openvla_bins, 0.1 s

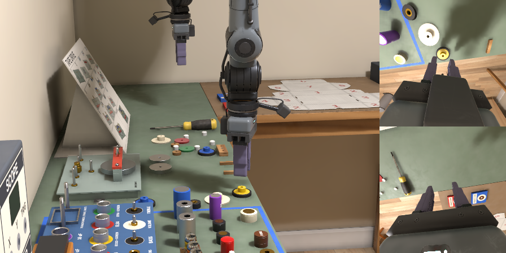R -29 -219 2043, 2 96 27, -9 -27 96, 46. L 116 91 1371, 1 96 27, 26 -27 93, 30. Base. Camera 526, -2 -96 -27

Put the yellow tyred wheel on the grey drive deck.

128 128 128 128 128 128 124 128 137 130 128 128 128 81 128 128 128
